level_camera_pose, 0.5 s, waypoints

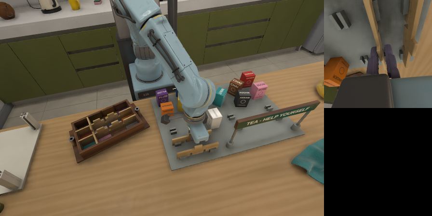R 77 503 347, 0 100 0, 24 0 -97, 13. Base. Camera 555, -4 72 69, 100 6 0
R519626337500600500524500403013 B500500500

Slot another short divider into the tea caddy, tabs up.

R519626337499600500523500403003 B500499500
